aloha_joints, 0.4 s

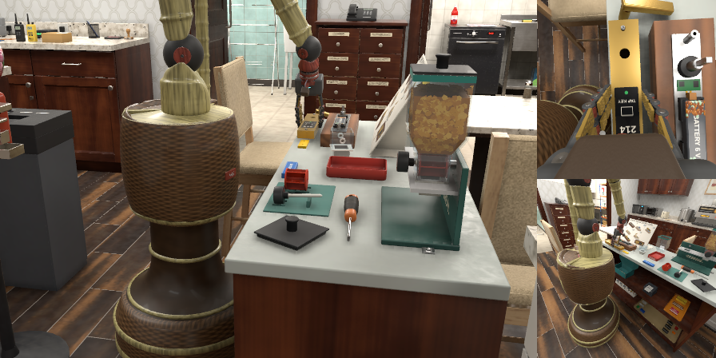R joints -33 -7 51 106 41 30 -110, 340 310 800, -10 33 -94, 96 30 0, 57. Torso joints 117. Base. Camera 1109 -1416 1241, -45 83 -33, 88 48 0
[-0.575, -0.123, 0.894, 1.853, 0.713, 0.527, -1.921, 0.43, 0.117, 0.000, 0.000, 0.000]

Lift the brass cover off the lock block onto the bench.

[-0.571, -0.115, 0.915, 1.840, 0.732, 0.515, -1.947, 0.36, 0.117, 0.000, 0.000, 0.000]
